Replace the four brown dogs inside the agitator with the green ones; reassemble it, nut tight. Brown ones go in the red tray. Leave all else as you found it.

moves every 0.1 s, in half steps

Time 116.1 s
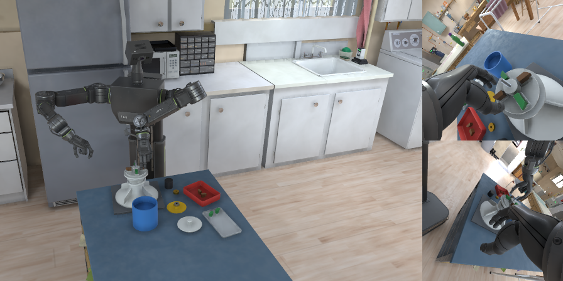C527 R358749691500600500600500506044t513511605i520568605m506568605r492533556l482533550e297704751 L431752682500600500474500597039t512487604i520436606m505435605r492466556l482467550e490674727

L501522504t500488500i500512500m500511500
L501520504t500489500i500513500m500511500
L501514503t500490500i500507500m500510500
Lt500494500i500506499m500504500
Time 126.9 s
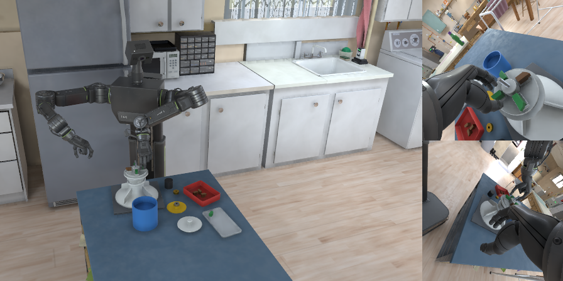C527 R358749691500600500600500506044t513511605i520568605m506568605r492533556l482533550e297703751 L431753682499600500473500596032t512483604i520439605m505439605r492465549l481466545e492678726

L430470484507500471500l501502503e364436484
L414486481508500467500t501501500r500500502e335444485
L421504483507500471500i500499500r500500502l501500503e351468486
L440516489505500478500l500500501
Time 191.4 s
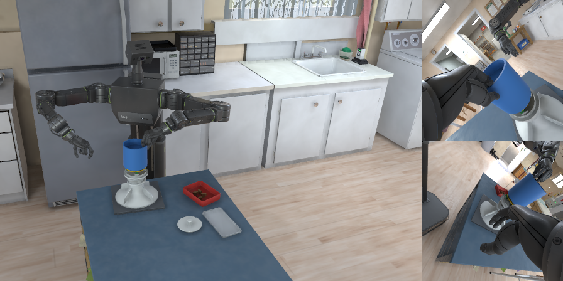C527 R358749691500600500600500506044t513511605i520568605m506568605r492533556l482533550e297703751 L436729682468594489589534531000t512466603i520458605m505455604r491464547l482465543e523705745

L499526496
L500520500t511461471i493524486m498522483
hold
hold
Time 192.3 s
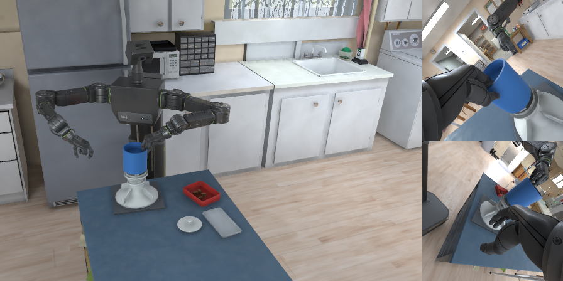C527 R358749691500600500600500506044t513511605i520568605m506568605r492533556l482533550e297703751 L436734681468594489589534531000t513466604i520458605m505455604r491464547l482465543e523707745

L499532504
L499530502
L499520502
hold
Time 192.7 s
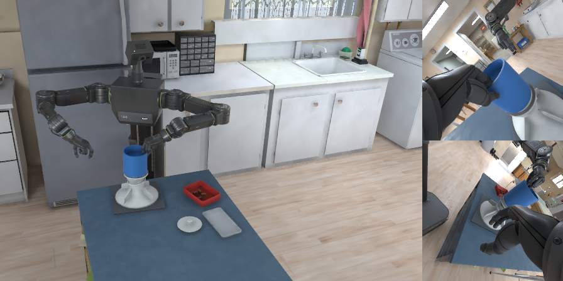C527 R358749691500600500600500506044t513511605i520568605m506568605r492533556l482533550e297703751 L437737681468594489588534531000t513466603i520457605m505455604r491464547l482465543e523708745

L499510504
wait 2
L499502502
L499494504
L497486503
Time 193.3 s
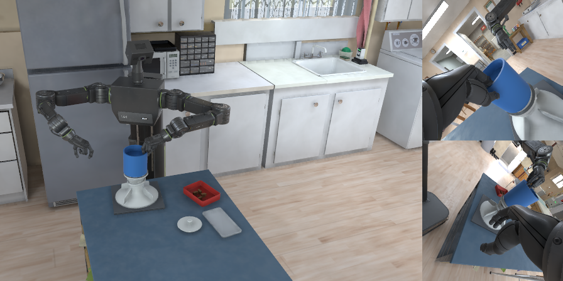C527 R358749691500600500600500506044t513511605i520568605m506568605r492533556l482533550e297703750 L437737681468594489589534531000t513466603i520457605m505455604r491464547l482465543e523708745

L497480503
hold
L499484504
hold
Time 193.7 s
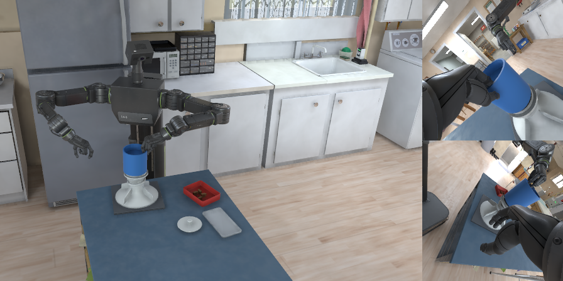C527 R358749691500600500600500506044t513511605i520568605m506568605r492533556l482533550e297703751 L436735682468594489589534531000t513466603i520457605m505456604r491464547l482465543e523708745

L499494502
hold
hold
hold
L499506510497500497500
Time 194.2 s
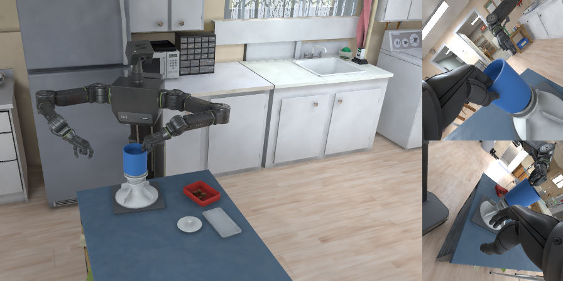C527 R358749691500600500600500506044t513511605i520568605m506568605r492533556l482533550e297703751 L436735681468594489589534531000t513466603i520457605m505456604r491464547l482465543e523708745

L498516514496500494500
L497522516496500494500
L498524512
L499518508
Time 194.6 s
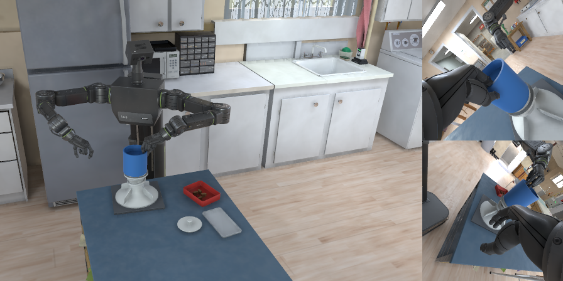C527 R358749691500600500600500506044t513511605i520568605m506568605r492533556l482533550e297703751 L436737683470595487589532531000t513466603i520457606m505456604r491464547l482465543e524708746

Le497496497
L499514502501500498500
hold
hold
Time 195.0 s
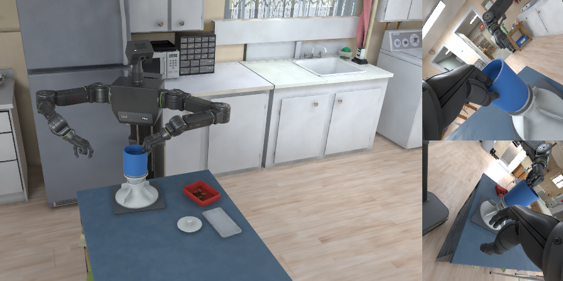C527 R358749691500600500600500506044t513511605i520568605m506568605r492533556l482533550e297703750 L436737683470595486589533531000t513466603i520457606m505456604r491464547l482465543e524707746

Lt510462472i493525484m498522483
hold
L499506504
L499496502
L499486502
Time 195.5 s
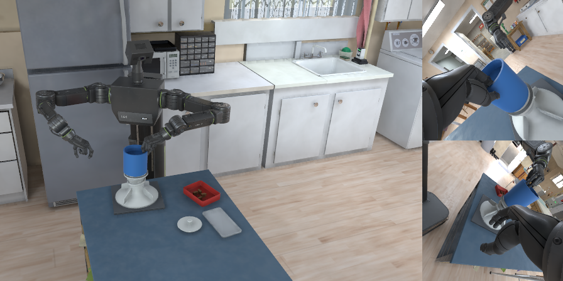C527 R358749691500600500600500506044t513511605i520568605m506568605r492533556l482533550e297703750 L436737683471595487590532531000t513466603i520457605m505456604r491464547l482465543e524707746

L499478502
L499478504
hold
hold
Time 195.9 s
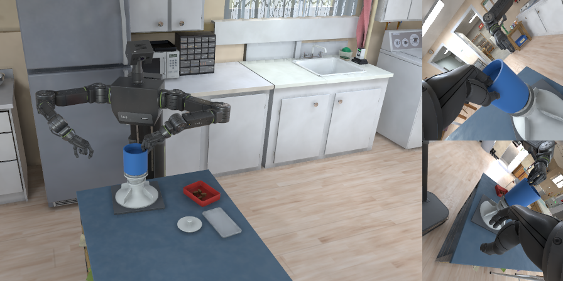C527 R358749691500600500600500506044t513511605i520568605m506568605r492533556l482533550e297703751 L436735683471595487590531531000t514466604i520457605m505456604r491464547l482465543e524707746

hold
hold
hold
hold
L498508508501500498500
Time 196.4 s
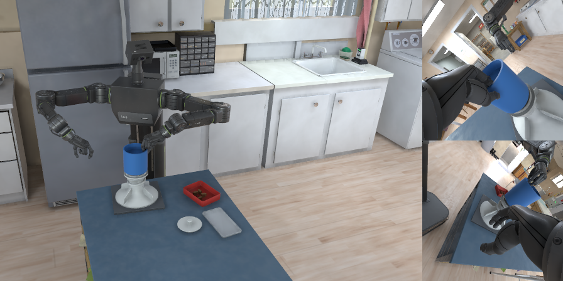C527 R358749691500600500600500506044t513511605i520568605m506568605r492533556l482533550e297703751 L436734683471595487590531531000t514466604i520457605m505456604r491464547l482465543e524707745

L497520510501500496500t508461473m498521484
L497528510
L498528508
L498520506
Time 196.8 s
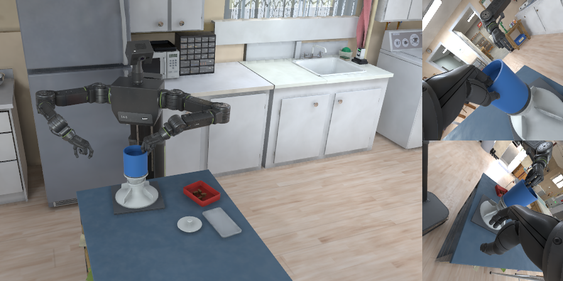C527 R358749691500600500600500506044t513511605i520568605m506568605r492533556l482533550e297703751 L436738684473595487590530531000t513466604i520457605m505456604r491464547l482465543e523707745

hold
hold
hold
hold
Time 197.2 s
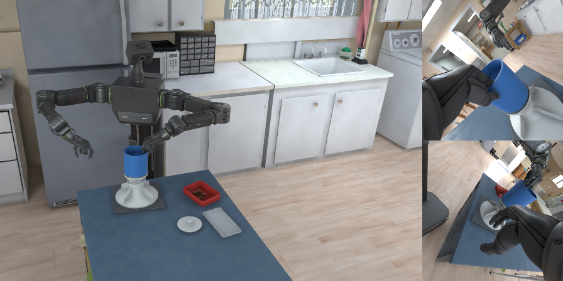C527 R358749691500600500600500506044t513511605i520568605m506568605r492533556l482533550e297703750 L436738685473595487590530531000t513466604i520457605m505456604r491464547l482465543e524708746

L498504499t504478490i497513494m499511493
L498498499t500499500i500500501m500501500
Lt500501500i501499500m500499500
Lt501501500i503499500m500499500
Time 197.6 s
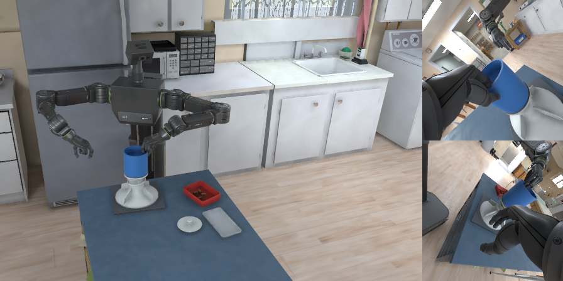C527 R358749691500600500600500506044t513511605i520568605m506568605r492533556l482533550e297703750 L436738684473595488590530531001t513469604i518455606m505455604r491464547l482465543e524708745

Lt500501499i501497500m500498499
L499496504t500500499i501497499m500497500
L501480504500500500500t500506500i501488499m500491501r500502502l500501503
L501460503t500513500i501483498m500485502r500501503e497482497
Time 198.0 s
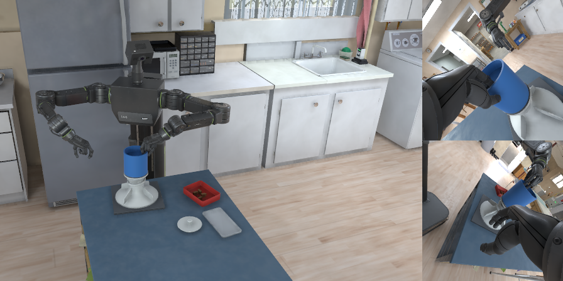C527 R358749691500600500600500506044t513511605i520568605m506568605r492533556l482533550e297703751 L436738684473595488590530531007t513472604i520453606m505452604r491464548l482465543e523707745

L505438497501496498500t500518500i500480499m500482501r500502506l500502505
L512426487501490498500t500516500i500484500m500483500
L543442457504468493500t500509500m500490500r500500503l500500502
L577466424508444488500r500500502l501500501
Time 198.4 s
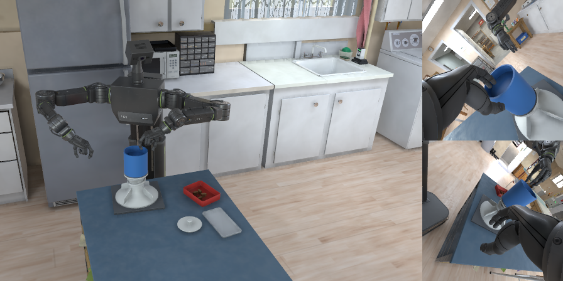C527 R358749691500600500600500506044t513511605i520568605m506568605r492533556l482533550e297703751 L438729682475596487589528535046t513490604i520432605m505432605r492466553l481467548e523704745

L604500397511424485500r500500502l501500501
L619526383514414483500l501500502
L622554380516412484500e487490483
L619574383515412486500l500500501
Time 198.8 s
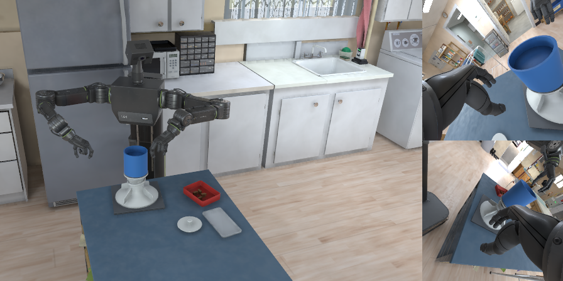C527 R358749691500600500600500506044t513511605i520568605m506568605r492533556l482533550e297703751 L454731666488598487570518570048t513491604i520431605m505431605r492466555l482467550e523702745

L611596390514416488500
L604614397513420492500
L596630405511426493500
L591642414510432495500
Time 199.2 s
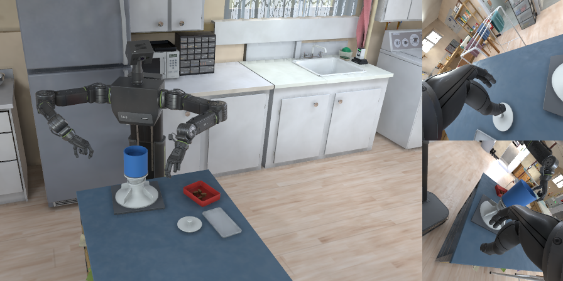C527 R358749691500600500600500506044t513511605i520568605m506568605r492533556l482533550e297703751 L471746649497600492535508593048t513491604i520431605m505431605r492466555l482467550e519703739

L584650420509436497500e449542444
L581654425509440497500e437550436
L575654430507442498500e428558437
L569648436507448498500e417566438
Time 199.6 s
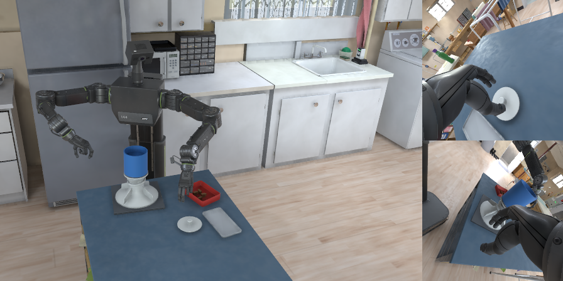C527 R358749691500600500600500506044t513511605i520568605m506568605r492533556l482533550e297703751 L484769637499600498504502600048t513491604i520431605m505431605r492466555l482467550e511710731

L554626450504458499500
L538600468503470499500
L520564483
hold
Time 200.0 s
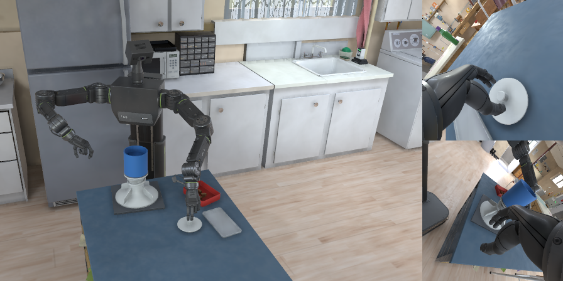C527 R358749691500600500600500506044t513511605i520568605m506568605r492533556l482533550e297703751 L491785630499600500485499599048t513491604i520431605m505431605r492466555l482467550e501718724

hold
hold
hold
hold
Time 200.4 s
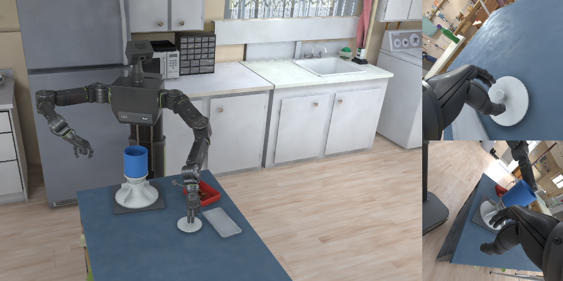C527 R358749691500600500600500506044t513511605i520568605m506568605r492533556l482533550e297703751 L491787630500600500484500599048t513491604i520431605m505431605r492466555l482467550e500720724

L501510504t500497500i500503500m500503500
L501520504t500491500i500508500m500508500
L501530504t500488500i500512500m500512500
L501532504t500489500i500512500m500512500
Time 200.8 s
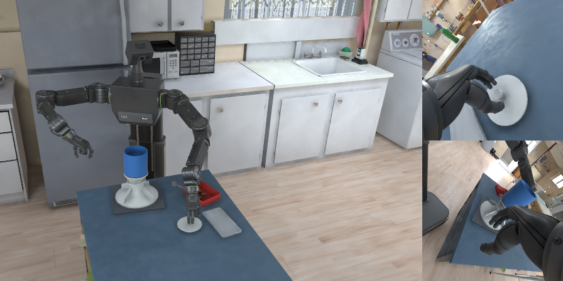C527 R358749691500600500600500506044t513511605i520568605m506568605r492533556l482533550e297703751 L491790630500600500484500599034t513484604i520438605m505438605r492466555l482467550e499721724

L501526504t500490500i500510500
L499518504t500497500i500505500m500505500
Li500501500m500503500
L499504504t501489497i499506498m500506498r500500499l500500499
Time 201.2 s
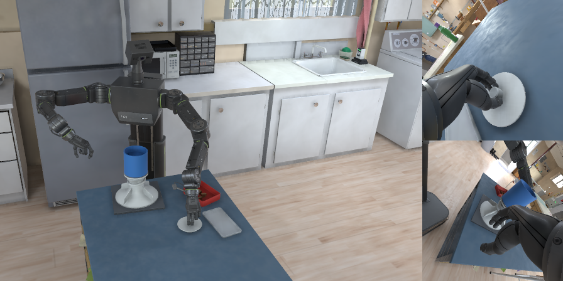C527 R358749691500600500600500506044t513511605i520568605m506568605r492533556l482533550e297703751 L491793630500600500484500599020t513478605i520445606m505446606r492466555l482467550e498723723

Lt502475491i498512496m500511495r500500497l500500498
L499498504t504467484i497516493m499515492l501500498
L496480507l501499498
L488456513t504468484i498518493m499516492r500500498l501499498
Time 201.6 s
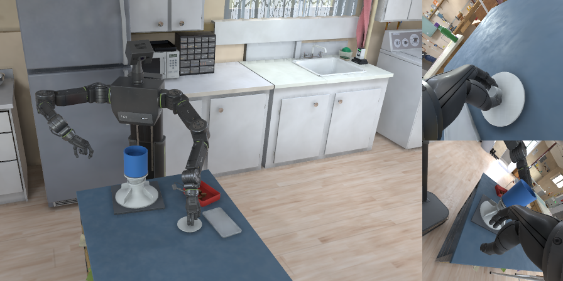C527 R358749691500600500600500506044t513511605i520568605m506568605r492533556l482533550e297703751 L491793630500600500484500599016t513475604i519446605m504447605r492466553l482467548e498723723

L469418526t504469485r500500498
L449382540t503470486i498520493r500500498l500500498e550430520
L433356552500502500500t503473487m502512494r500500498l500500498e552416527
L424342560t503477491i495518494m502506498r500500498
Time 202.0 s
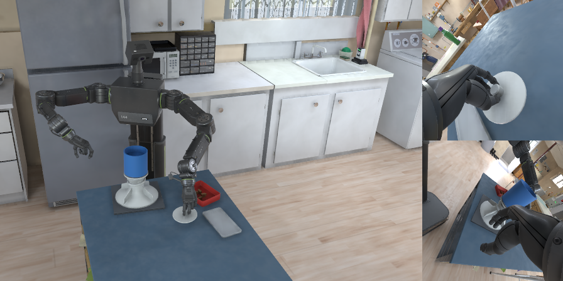C527 R358749691500600500600500506044t513511605i520568605m506568605r492533556l482533550e297703751 L485779634500600500484500599009t512471603i523443606m503456601r492466550l482466545e505714727

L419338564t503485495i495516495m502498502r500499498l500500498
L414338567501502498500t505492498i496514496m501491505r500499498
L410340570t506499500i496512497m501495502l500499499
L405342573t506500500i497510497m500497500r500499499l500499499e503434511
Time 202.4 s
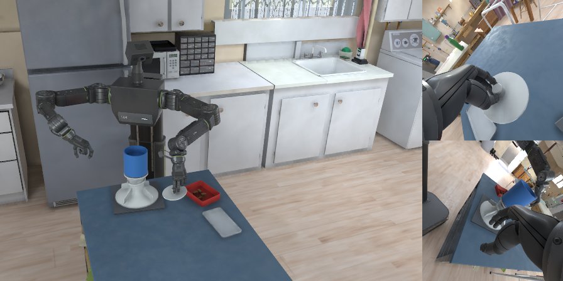C527 R358749691500600500600500506044t513511605i520568605m506568605r492533556l482533550e297703751 L473756643500600499485501599011t511471603i521443606m505452604r492465548l482466543e510703731

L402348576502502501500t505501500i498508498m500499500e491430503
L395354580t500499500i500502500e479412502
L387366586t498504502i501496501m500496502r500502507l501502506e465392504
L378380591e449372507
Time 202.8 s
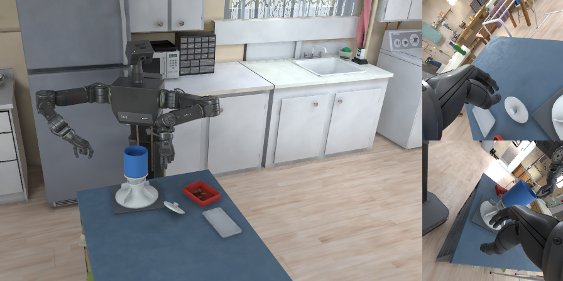C527 R358749691500600500600500506044t513511605i520568605m506568605r492533556l482533550e297703751 L460736653500600499485501599007t515470603i519451605m505451604r492465548l482465543e509691732

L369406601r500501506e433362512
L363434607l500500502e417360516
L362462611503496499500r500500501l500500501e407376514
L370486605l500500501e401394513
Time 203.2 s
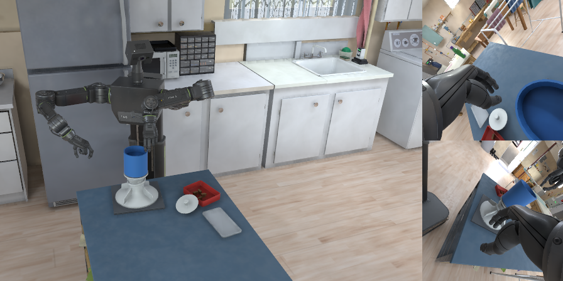C527 R358749691500600500600500506044t513511605i520568605m506568605r492533556l482533550e297703751 L440722667500600499486501599013t513474605i520448605m505448605r492466555l482467549e498671734

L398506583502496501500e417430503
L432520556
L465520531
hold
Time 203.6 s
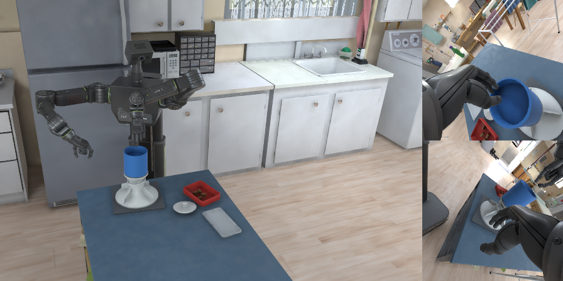C527 R358749691500600500600500506044t513511605i520568605m506568605r492533556l482533550e297703751 L424723680500600500484500599013t513474605i520448605m505448605r492467555l482467550e488662734

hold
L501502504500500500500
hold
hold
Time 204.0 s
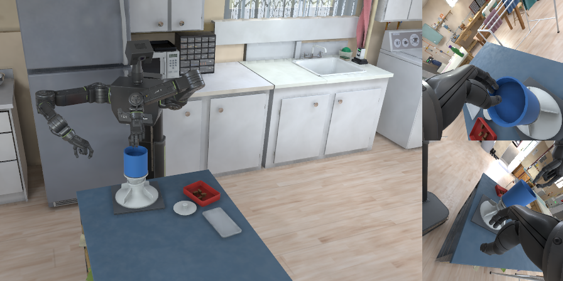C527 R358749691500600500600500506044t513511605i520568605m506568605r492533556l482533550e297703751 L423724680500600500484500599013t513474605i520448605m505448605r492467555l482467550e488662734

hold
L501498503
Lt500502500i500498500m500497500
L508488501t500508500i500492500m500492500
L520480496t500513500i500487500m500487500
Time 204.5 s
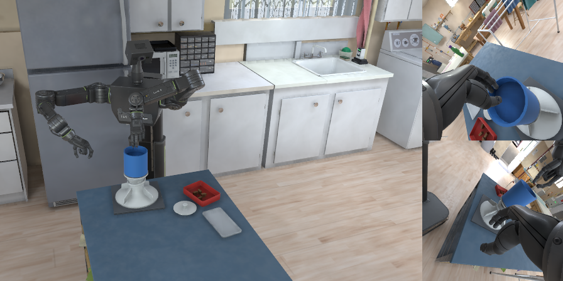C527 R358749691500600500600500506044t513511605i520568605m506568605r492533556l482533550e297703751 L423724680500600500484500599018t513476605i520445605m505445605r492467555l482467550e488662734

L553490485500504500500t500515500i500485500m500485500
L590512474500508500500
L620542465500510500500e592550521
L637566460500510500500e602572522
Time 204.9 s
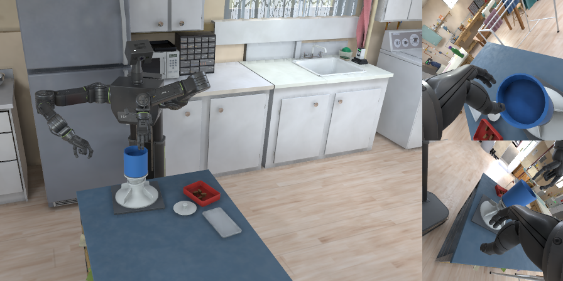C527 R358749691500600500600500506044t513511605i520568605m506568605r492533556l482533550e297703751 L433724677500600500487500599047t513490605i520431605m505430605r492467555l482467550e497666736

L637588460500510500500e603596518
L632604462500510500500e598618515
L620618465500510500500e588628513
L615628468498508499500
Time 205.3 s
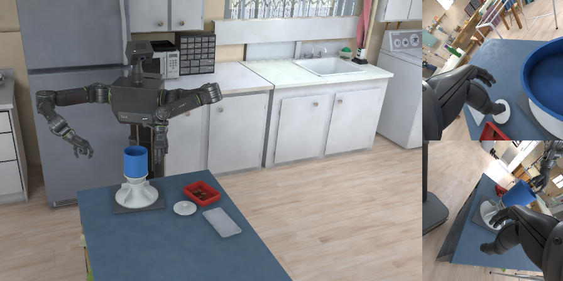C527 R358749691500600500600500506044t513511605i520568605m506568605r492533556l482533550e297703751 L453739670500600501492499600048t513491605i520431605m505430605r492467555l482467550e512681739

L608634470498508499500e557608518
L603640472498508499500e543594518
L596642474
L592644475498506499500
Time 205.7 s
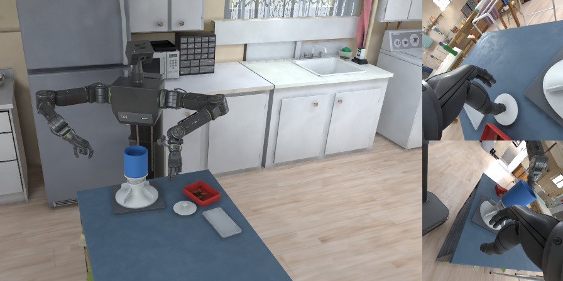C527 R358749691500600500600500506044t513511605i520568605m506568605r492533556l482533550e297703751 L469759665500600500497499600048t513491605i520431605m505430605r492467555l482467550e520696742

L585642477498506499500e509572499
L578636479498506499500
L564614483498506499500
L548588488
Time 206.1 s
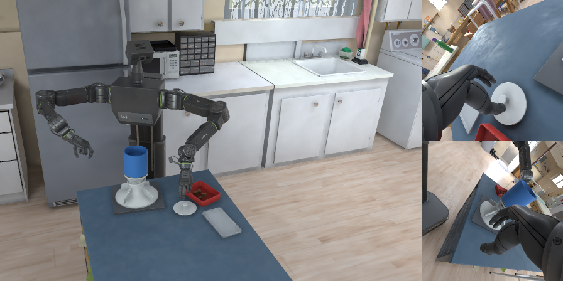C527 R358749691500600500600500506044t513511605i520568605m506568605r492533556l482533550e297703751 L480778662500600500499500600048t513491605i520431605m505430605r492467555l482467550e521706742

L528554492
L514528496
L504510499
L499502502500500500500
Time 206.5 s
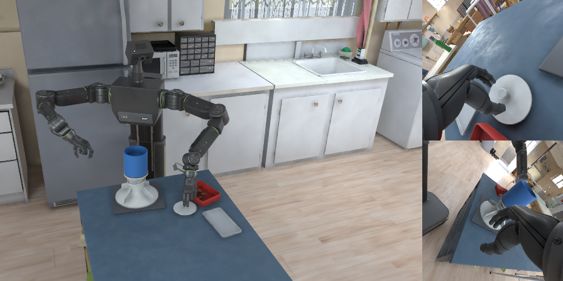C527 R358749691500600500600500506044t513511605i520568605m506568605r492533556l482533550e297703751 L486787660500600500501500600048t513491605i520431605m505430605r492467555l482467550e521709742

hold
hold
L495508503t500496500i500502500m500502500
L491518503t500491500i500508500m500508500
L488528505t500487500i500512500m500512500
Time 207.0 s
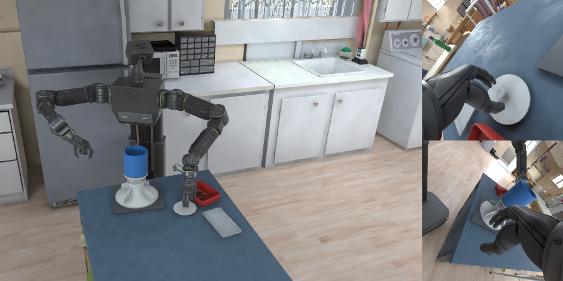C527 R358749691500600500600500506044t513511605i520568605m506568605r492533556l482533550e297703751 L485789660500600500501500600042t513487605i520433605m505432605r492467555l482467550e520710741

L491530503t500488500i500512500m500512500
L495526503i500508500m500509500
L497518501t500492498m500504499
Lt502480493i499509498m500508497r500500498l500500498
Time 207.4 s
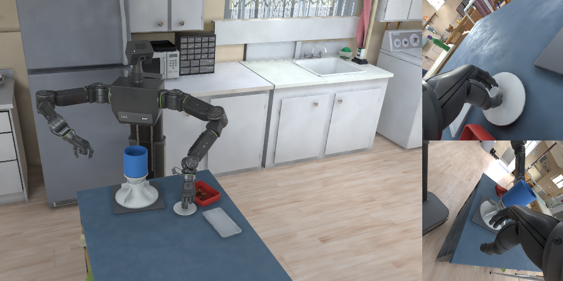C527 R358749691500600500600500506044t513511605i520568605m506568605r492533556l482533550e297703751 L484793660500600500501500600019t513476604i520444605m505445605r492467555l482467550e519712740

Lt503470486i498515495m500513494
Lt504470485i498516494m499514493r500500497l501500498
L499498502t504470485i497518493m499516493l501500498
L497482503r500500498
L494460504r500500498l500500498
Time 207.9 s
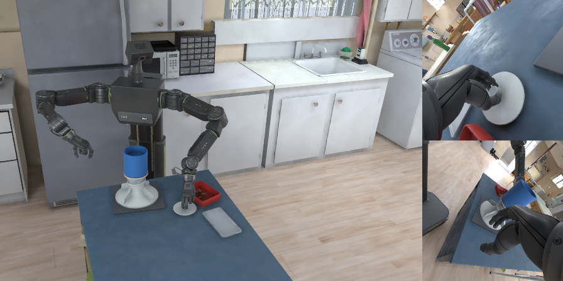C527 R358749691500600500600500506044t513511605i520568605m506568605r492533556l482533550e297703751 L484793660500600500501500600016t513473604i520445605m504445604r492467552l483467547e519712740

L482420509r500500498l500500498
L470386514e512456516
L457356518r500500498l500499498e510444516
L447342521
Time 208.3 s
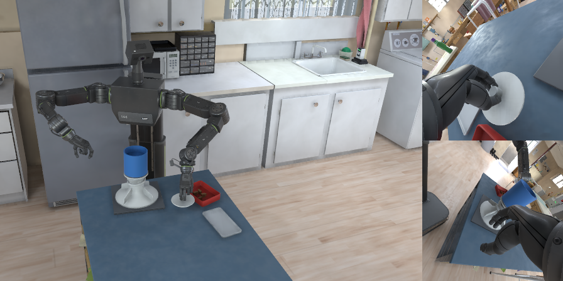C527 R358749691500600500600500506044t513511605i520568605m506568605r492533556l482533550e297703751 L481779662500600500501500600016t513473604i519444605m504446604r492467550l482467545e522706743

L441334521t504471486r500499498
L436332524
L433334525503500499500
L428336527t503472487i498517494m501514494r499499499l500499499e480436489
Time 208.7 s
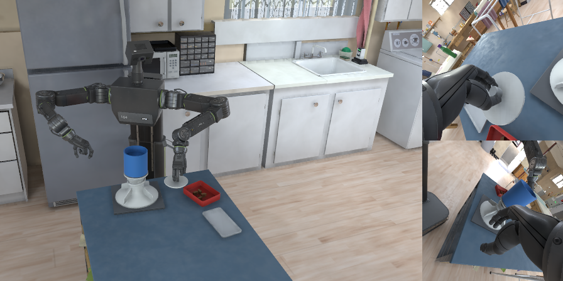C527 R358749691500600500600500506044t513511605i520568605m506568605r492533556l482533550e297703751 L472755664500600500500500600016t513473604i519444605m504446604r492466548l482466544e522698744

L419340531e470432482
L409344534e461426477
L395356538t503473488r500499499e448420471
L382372542502502501500t502474488i498516494e433398474
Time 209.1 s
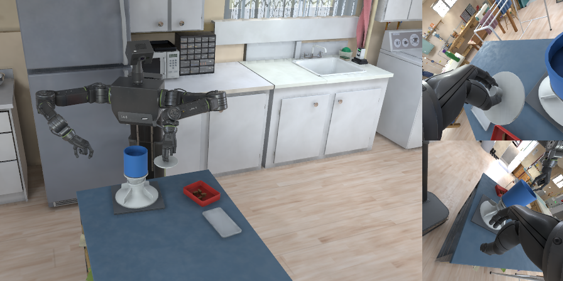C527 R358749691500600500600500506044t513511605i520568605m506568605r492533556l482533550e297703751 L459731669500600500500500600016t513473604i520444605m506445605r491465547l482465543e517688742

L363406547t502475489m499513494r500499500e417394471
L351440551500500500500e400394470
L349476552i498515495e393408468
L359500547e394430464
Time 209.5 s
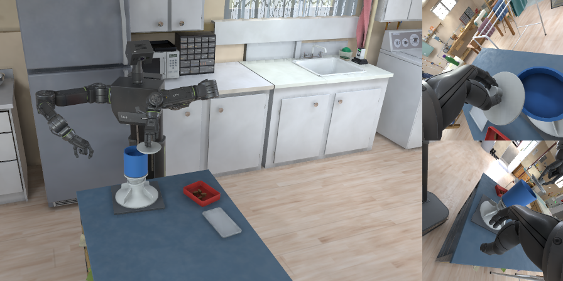C527 R358749691500600500600500506044t513511605i520568605m506568605r492533556l482533550e297703751 L438720675500600501501499600016t513473604i520445605m505445605r492464547l482465543e504672737

L392518537e417458469
L431526524t503476490
L466524514
hold
